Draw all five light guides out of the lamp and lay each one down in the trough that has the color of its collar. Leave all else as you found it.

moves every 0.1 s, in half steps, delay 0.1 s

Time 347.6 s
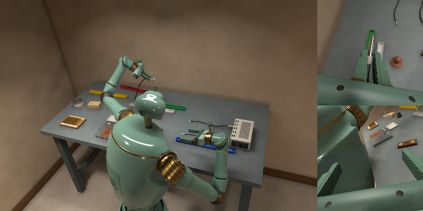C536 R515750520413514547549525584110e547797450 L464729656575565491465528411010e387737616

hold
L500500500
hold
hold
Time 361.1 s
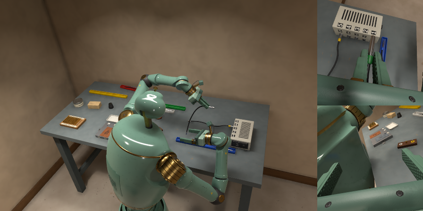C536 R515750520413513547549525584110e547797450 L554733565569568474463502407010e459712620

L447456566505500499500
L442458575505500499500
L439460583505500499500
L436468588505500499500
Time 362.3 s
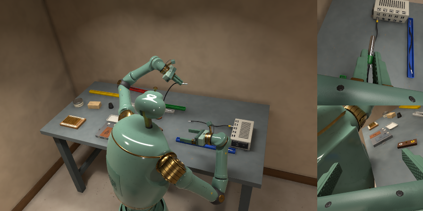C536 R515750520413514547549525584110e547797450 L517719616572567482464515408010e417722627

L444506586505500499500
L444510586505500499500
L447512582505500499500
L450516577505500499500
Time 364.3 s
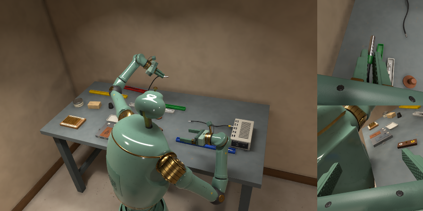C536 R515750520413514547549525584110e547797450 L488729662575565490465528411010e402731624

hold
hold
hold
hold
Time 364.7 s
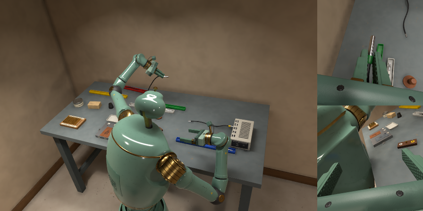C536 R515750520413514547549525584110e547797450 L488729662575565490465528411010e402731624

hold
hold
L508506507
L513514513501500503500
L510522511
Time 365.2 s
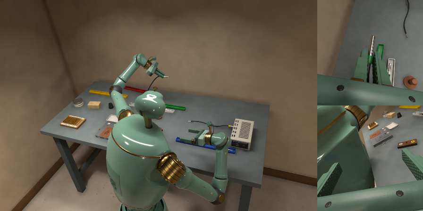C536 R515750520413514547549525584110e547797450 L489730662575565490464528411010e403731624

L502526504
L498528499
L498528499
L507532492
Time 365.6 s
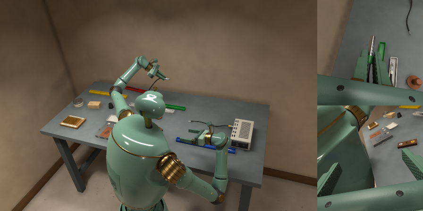C536 R515750520413514547549525584110e547797450 L490736663575566490464527411010e402732624

L517536487497500501500
L535548477495500501500
L547558468492500502500
L553570466491500504500
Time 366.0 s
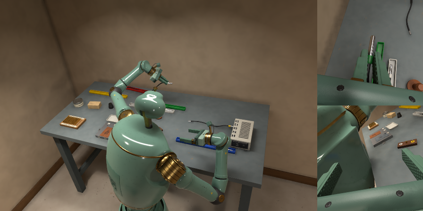C536 R515750520413514547549525584110e547797450 L496745660574566489464525410010e401734624

L549578469488500505500
L544588473485500505500
L537594478483500506500e524504510
L528594484484500507500e527506509
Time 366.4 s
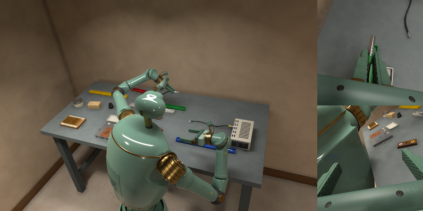C536 R515750520413514547549525584110e547797450 L506763654571568482463514408010e405736625

L520590491487498506500e527510509
L512588495488500505500e524512507
L507580500491500504500
L503566499493500503500
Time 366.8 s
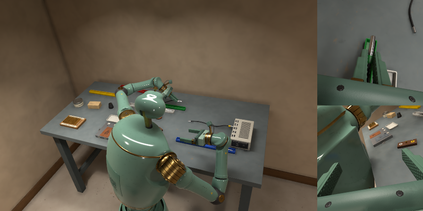C536 R515750520413514547549525584110e547797450 L510783652569568475463503407010e411737627

L501550498495498501500
L500526500
L498508499499500502500
hold
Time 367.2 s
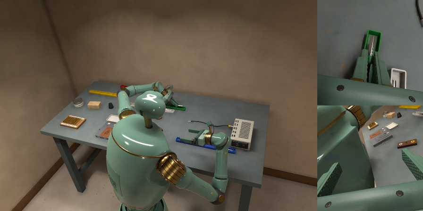C536 R515750520413514547549525584110e547797450 L511792652568568473463500407010e414740628

L500498500500500500500
hold
L500498500500500500510
L499498497500500500508
hold
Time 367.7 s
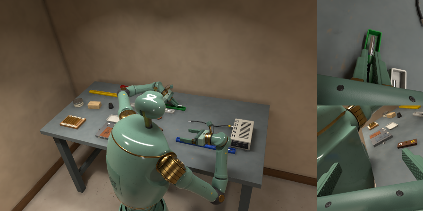C536 R515750520413514547549525584110e547797450 L511792652568569473463500407019e414740628

hold
hold
hold
hold
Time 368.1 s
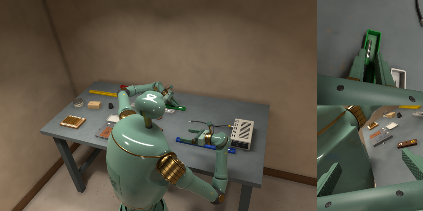C536 R515750520413514547549525584110e547797450 L511792652568568473463500407018e414740628

L510480492500500500503
L523462481500500500508
L540450463
L555450451
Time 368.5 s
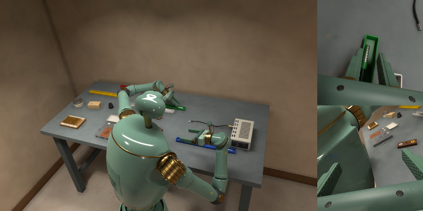C536 R515750520413514547549525584110e547797450 L513788651568568473463500407026e414739628

L571460440
L578478435e551484507
L583492431e555484505
L584496429
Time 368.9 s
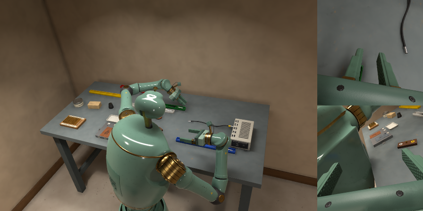C536 R515750520413514547549525584110e547797450 L527780639567569473463500407026e422736629

L582498428
L582498428
L584498429
L584500429
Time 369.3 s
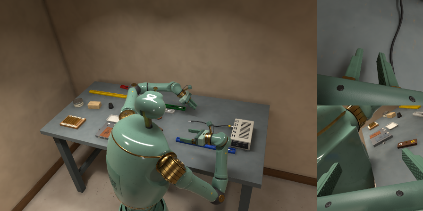C536 R515750520413514547549525584110e547797450 L545780624567569473463499407026e437734630

L584500429e583486482
L583500431
L584498429
L584500429
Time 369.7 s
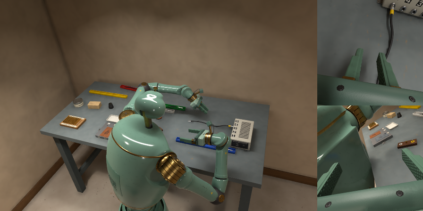C536 R515750520413514547549525584110e547797450 L564780609568568472463499407026e455732626

L583502431
L583506431
L581510434
L575514437
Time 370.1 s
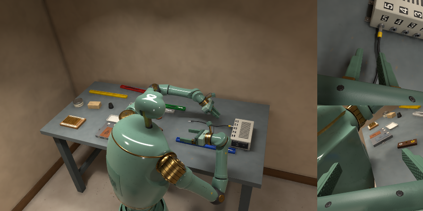C536 R515750520413514547549525584110e547797450 L581780594567568472463499407026e473732617

L556512452
L538508467
L520502486
hold
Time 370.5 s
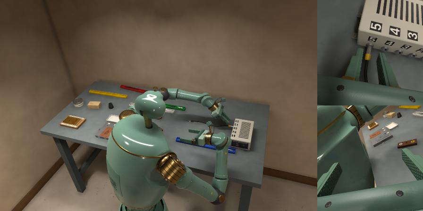C536 R515750520413514547549525584110e547797450 L594783583567568472463499407026e486734608

L500500500501500498500
hold
hold
L504516498
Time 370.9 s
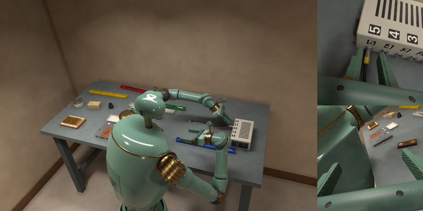C536 R515750520413514547549525584110e547797450 L595783583568568473463500407026e487735607

L508534498
L509542496
L507536497500498500500
L501524498
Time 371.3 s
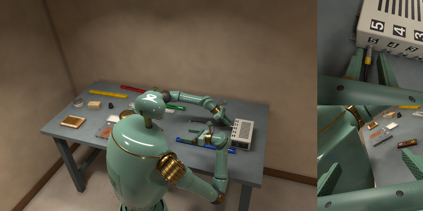C536 R515750520413514547549525584110e547797450 L597789582568568473463500407026e488739605

L498516499
L500508500
L500502500
hold
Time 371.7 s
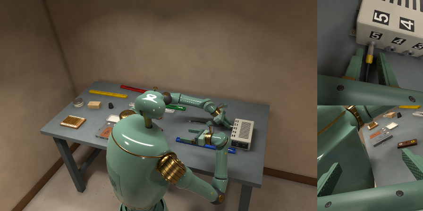C536 R515750520413514547549525584110e547797450 L597793582568568473464500407026e489741604

L498498499500500500474
hold
hold
hold
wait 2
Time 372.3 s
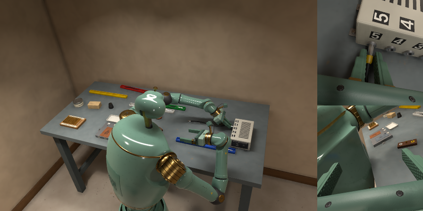C536 R515750520413514547549525584110e547797450 L597794582568568473464500407011e489741604

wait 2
L492498502
L485498505
L473498510
L467498513
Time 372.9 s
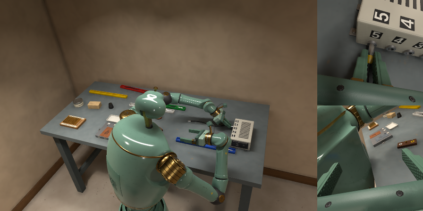C536 R515750520413513547549525584110e547797450 L596794582568568473463500407010e488741605

L464498514e473482526
L467494513
L473470510
L477442507
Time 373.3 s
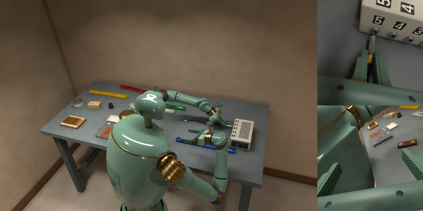C536 R515750520413513547549525584110e547797450 L590793585568568473464500407010e483738611

L477416507
L472400509
L471390510
L471392510
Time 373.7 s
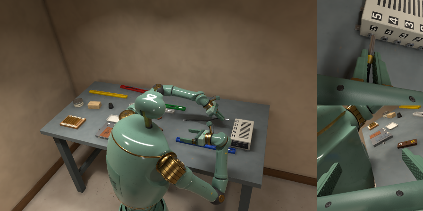C536 R515750520413513547549525584110e547797450 L584777587568568473464500407010e476728615

L473396510
L476404509
L478418506
L481432505
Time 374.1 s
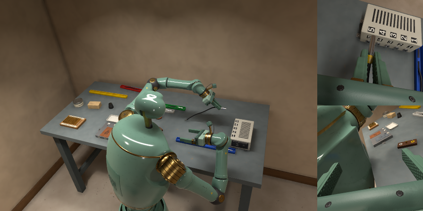C536 R515750520413513547549525584110e547797450 L579756589568568473464500407010e470717616

L480442509
L477448515503500499500
L472450520
L466452526503500499500e464476506
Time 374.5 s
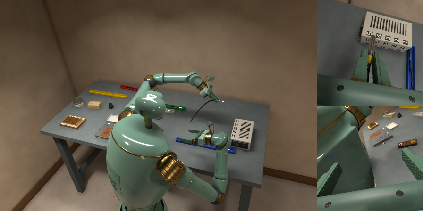C536 R515750520413513547549525584110e547797450 L574743592568568474464500407010e465712617

L458452536503500499500
L448452544503500499500
L442452551505500499500
L436454557505500499500
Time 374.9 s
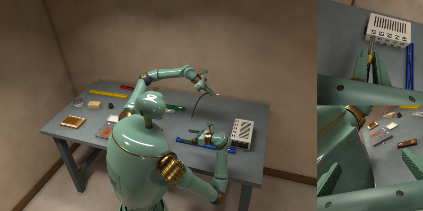C536 R515750520413513547549525584110e548797450 L566733599569568475464503407010e457708619

L429460565505500499500
L425470572507502497500
L422482577508502498500
L421492579508500498500
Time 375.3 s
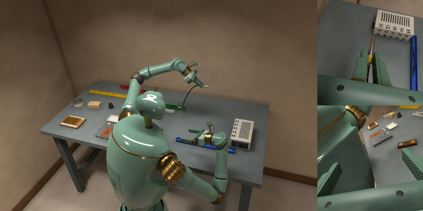C536 R515750520413513547549525584110e548797450 L551724612571567478464508407010e443708623

L421496581508500498500e431518510
L421500581508500498500e436516506
L421500581508500498500
L421500581508498498500
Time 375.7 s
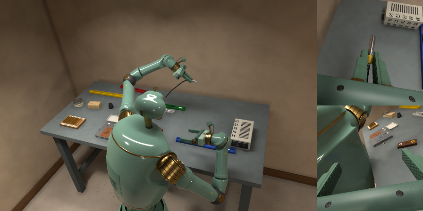C536 R515750520413514547549525584110e548797450 L534723629572567482464514408010e428712625

L422500580508500498500
L422500580508500498500
L427498575508500498500
L430498570507498500500
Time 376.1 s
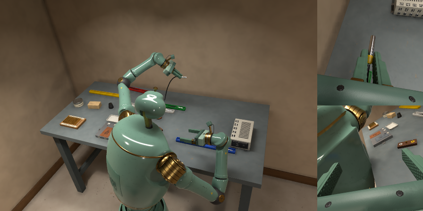C536 R515750520413514547549525584110e548797450 L518724646574566486464520409010e418718626

L439500564507498500500
L446500556505500499500
L454498547505500499500
L460498539505500499500e489494496
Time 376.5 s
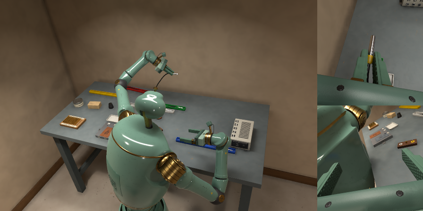C536 R515750520413514547549525584110e548797450 L504724660575566489465525410010e413721626

L469498533e493494496
L477498523503500499500
L484500516
L489500510
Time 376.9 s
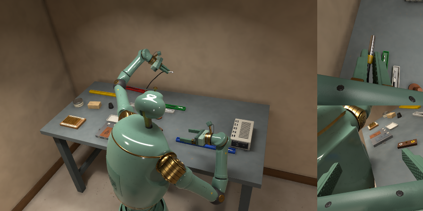C536 R515750520413514547549525584110e547797450 L497724667575565490465527410010e411720625

hold
hold
hold
hold
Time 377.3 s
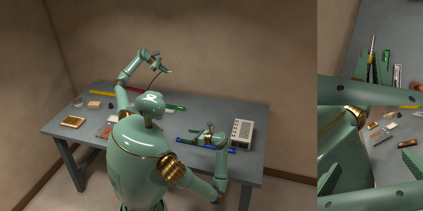C536 R515750520413514547549525584110e547797450 L496724668575565491465528410010e411720625

hold
hold
hold
hold
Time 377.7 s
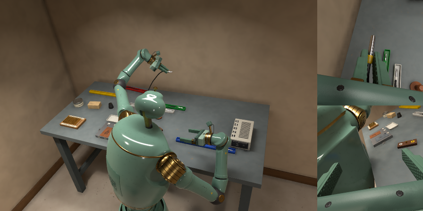C536 R515750520413514547549525584110e547797450 L496724668575565491465528410010e411720625

hold
hold
hold
B498503500
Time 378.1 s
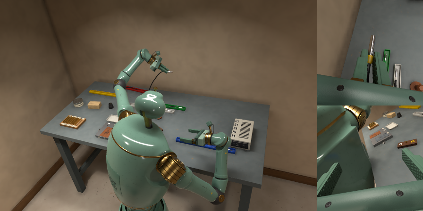C536 R515750520413514547549525584110e547797450 L496724668575565491465528410010e411720625

B493509500
B489515500
B485521500
L497498501 B480527500
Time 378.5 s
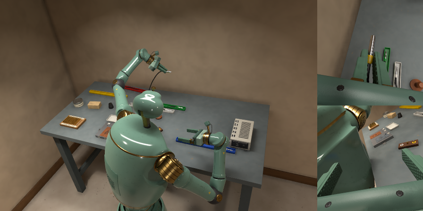C536 R511750522413513547549525584110e543797452 L492724670575565491465528411010e407720627

B477531500
B474535500
B472538500
B471540500
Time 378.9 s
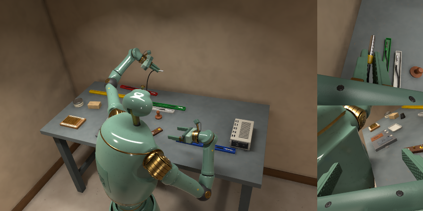C536 R496750528413513547549525584110e529797458 L477724676575565491465528410010e393720633

B470541500
B469542499
B470541500
B471539500
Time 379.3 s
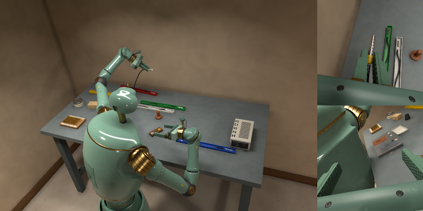C536 R476750536413514547549525584110e509797466 L458724684575565491465528411010e373720641

B473536500
B476532500
B480527500
B484522500
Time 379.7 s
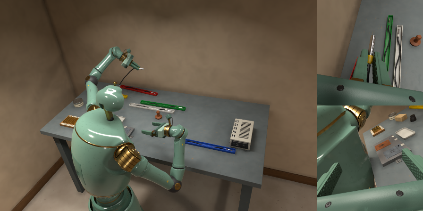C536 R458750543413514547549525584110e491797473 L439724691575565491465528410010e355720648

B488517500
B492511500
B496505500
B497504500
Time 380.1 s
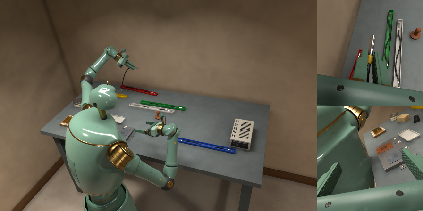C536 R450750547413514547549525584110e483797476 L431724695575565491465528410010e347720651

B494508500
B489514500
B484520500
B480526499
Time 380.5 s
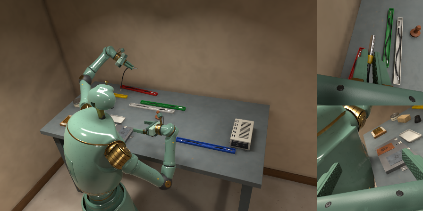C536 R446750548413513547549525584110e478797478 L427724696575566491465528411010e342720653

B477531499
B474534500
B472537500
B470540499
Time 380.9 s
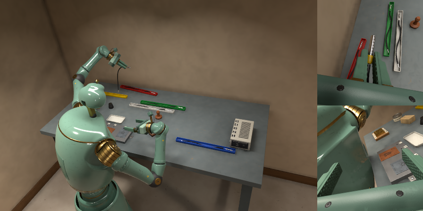C536 R431750554413514547549525584110e463797483 L413724702575565491465528411010e328720659

B469541499
B469541500
B470540500
B471538499
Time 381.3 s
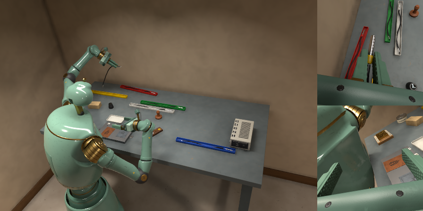C536 R411750562413514547549525584110e443797491 L393724710575565490465528411010e308720667

B474535500
B477531500
B480527500
B484521500
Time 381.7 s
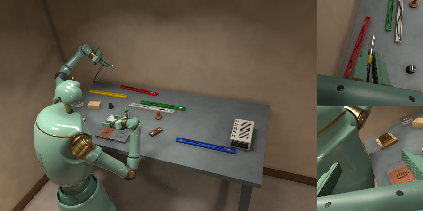C536 R393750568413514547549525583110e426797498 L375724717575565490465528411010e291720673

B488515500
B493509500
hold
hold
